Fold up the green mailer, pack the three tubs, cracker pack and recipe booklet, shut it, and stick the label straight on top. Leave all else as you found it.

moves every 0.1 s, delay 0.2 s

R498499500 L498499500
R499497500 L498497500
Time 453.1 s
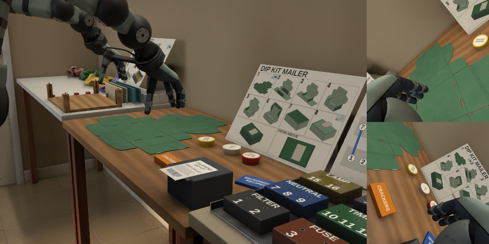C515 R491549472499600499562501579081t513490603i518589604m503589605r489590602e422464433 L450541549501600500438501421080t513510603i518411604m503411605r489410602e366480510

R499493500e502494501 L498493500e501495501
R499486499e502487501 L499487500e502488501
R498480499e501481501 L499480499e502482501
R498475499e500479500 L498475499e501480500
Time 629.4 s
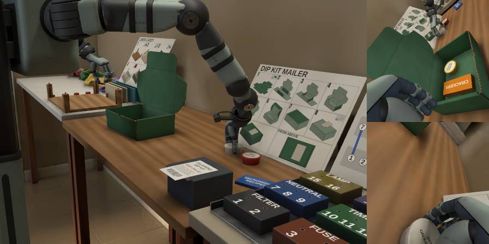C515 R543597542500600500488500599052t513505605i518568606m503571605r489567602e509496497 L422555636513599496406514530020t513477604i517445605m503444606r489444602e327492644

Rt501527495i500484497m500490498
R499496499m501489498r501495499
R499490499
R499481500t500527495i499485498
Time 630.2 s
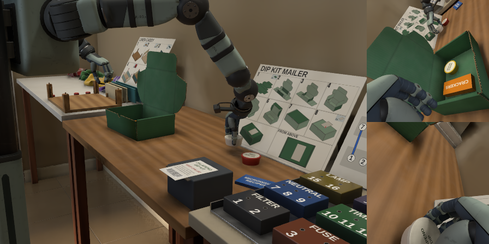C515 R543588542500600500488500599048t514508605i518567605m504570605r489567602e508489496 L422555636513599496406514530020t513477604i517445605m503444606r489444602e327492644

R499488499
hold
hold
hold
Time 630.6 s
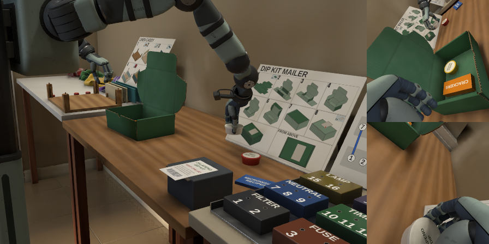C515 R542580542500600500488500599048t513508605i518567605m504570605r489567602e507481493 L422555636513599496406514530020t513477604i517445605m503444606r489444602e327492644

hold
R491481503
R482466508500498500500
R468471515500496500500
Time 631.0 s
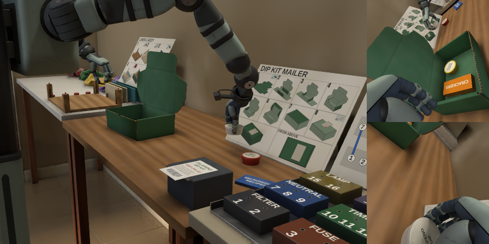C515 R542580542500600500488500599048t513508605i518567605m504570605r489567602e507481493 L423555636513599496406514530020t513477604i517445605m503444606r489444602e327492644

R456486520500495500500
R452494522500495500500
R452496523500494500500
R452496522500494500500
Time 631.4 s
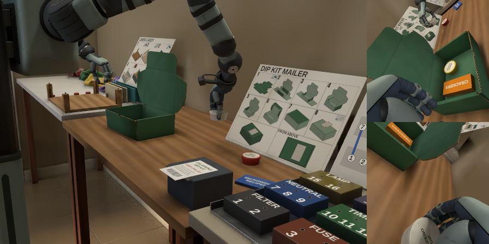C515 R528570549500600500483500598048t513508605i518567605m504570605r489567602e503469494 L422555636513599496406514530020t513477604i517445605m503444606r489444602e327492644

R451496522500495500500
R451497523500495501500e495492517
R452497524500494501500
R454499525500493500500
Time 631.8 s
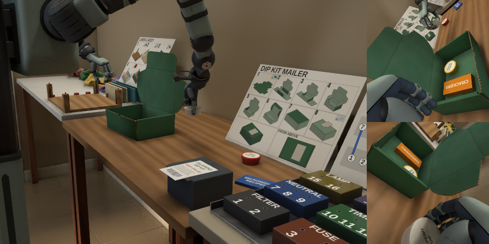C515 R508569559501600500475500597048t513508605i518567605m504570605r489567602e500462501 L422555636513599496406514530020t513477604i517445605m503444606r489444602e327492644

R455500527500492500500
R456502529501491500500
R456504531501489500500
R457505532500489501500
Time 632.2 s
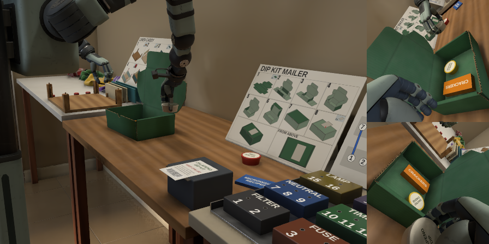C515 R488569571500600500464501593048t513508605i518567605m504570605r489567602e498460512 L422555636513599496406514530020t513477604i517445605m503444606r489444602e327492644

R459506533500489500500
R459506533501489500500
R461505530501489500500
R475503518500493500500
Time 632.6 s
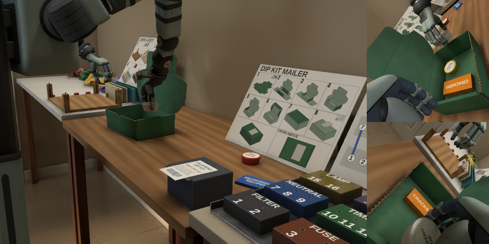C515 R471571585501600500450501586048t513508605i518567605m504570605r489567602e493462528 L422555637513599496406514530020t513477604i517445605m503444606r489444602e327492644

hold
Rt499527495m500491499
R501499497
hold
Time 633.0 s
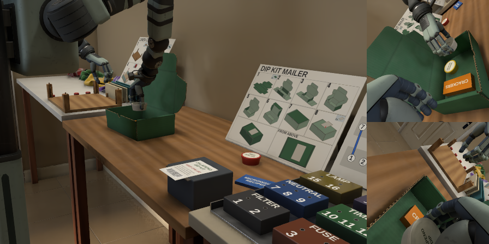C515 R462573592500600500443501582048t513508605i518567605m504570605r489567602e489465538 L422555637513599496406514530020t513477604i517445605m503444606r489444602e327492644

hold
hold
R501500499
hold
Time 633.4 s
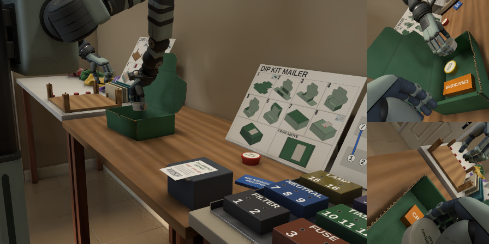C515 R462573592500600500443500582048t513508604i518567605m503571605r489567602e489465538 L422555637513599496406514530020t513477604i517445605m503444606r489444602e327492644

hold
hold
hold
R500512499
R500525499
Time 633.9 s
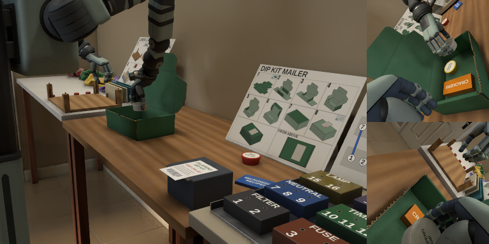C515 R463573592500600500443500582048t513508604i518567605m503571605r489567602e489465538 L422555636513599496406514530020t513477604i517445605m503444606r489444602e327492644

R501533499
R501534499
R500532499
R499528498
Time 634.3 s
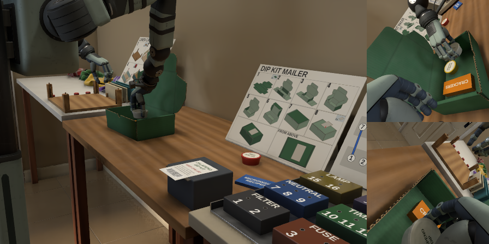C515 R463582592500600500443501582048t513508604i518567605m503571605r489567602e491472541 L422555637513599496406514530020t513477604i517445605m503444606r489444602e327492644

R499521498e504522502
R500515499501501500500
R501507499
R500502498
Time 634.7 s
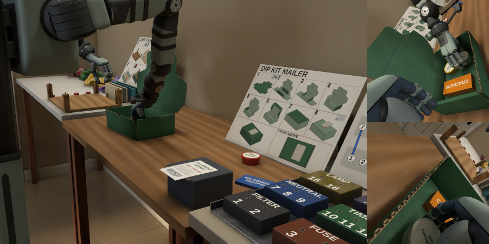C515 R463594592500600500443500582048t513508604i518567605m503570605r489567602e492484544 L422555637513599496406514530020t513477604i517445605m503444606r489444602e327492644

hold
hold
Rt500521497i499489499m500493499r501497500
Rt500507500i500496500m500497500r500499500
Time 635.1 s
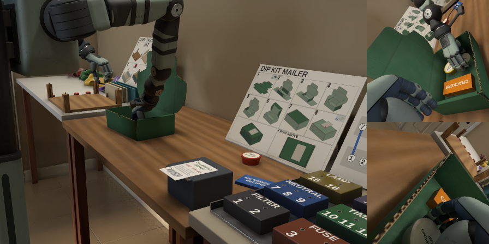C515 R463596592500600500443500582048t513508604i518567605m503570605r489567602e493486543 L422555637513599496406514530020t513477604i517445605m503444606r489444602e327492644

Rt500499500i500501500m500501500r500501500
hold
Ri500501500m500501500r500501500
Rt499500500i500501500m500501500r500501500
Rt500498500i500503500m500503500r500503500
Rt500494500i500508500m500507500r500509500
Rt500491500i500510500m500509500r500511500
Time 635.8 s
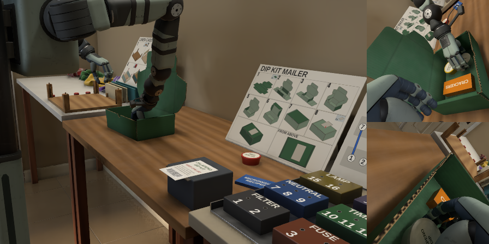C515 R463596592500600500443500582053t513506604i518569605m503572605r489569602e493486543 L422555637513599496406514530020t513477604i517445605m503444606r489444602e327492644

Rt500493500i499509500r500510500
Rt500497500m500503500
hold
Rm500499500
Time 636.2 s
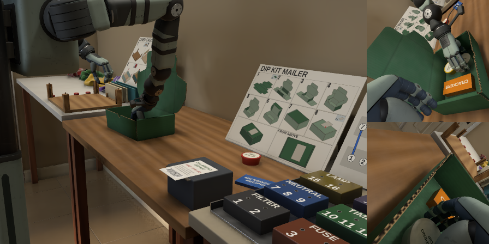C515 R463596592500600500443500582069t512498605i518579606m503581605r489579602e493486543 L422555637513599496406514530020t513477604i517445605m503444606r489444602e327492644

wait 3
R500478499
R500456499
R502446497
R505451492
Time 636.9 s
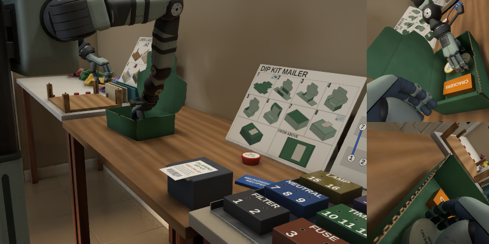C515 R463593592500600500443500582071t512498605i517581605m503581605r489581602e493483543 L422555637513599496406514530020t513477604i517445605m503444606r489444602e327492644

R519463483500505500500
R532478474500511500500
R540489468500514501500
R542494466500514501500
